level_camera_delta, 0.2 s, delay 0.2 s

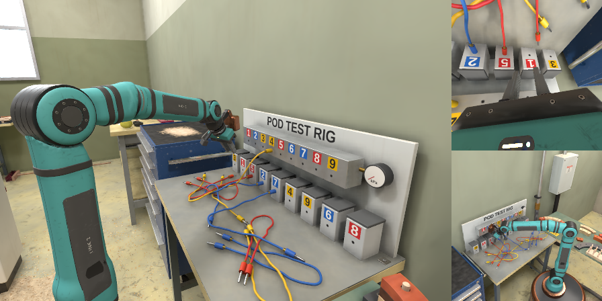R 14 312 1077, 38 82 43, -75 1 66, 27. Camera 479, -1 28 96, 100 2 0

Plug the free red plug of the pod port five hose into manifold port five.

R474577548500500500500
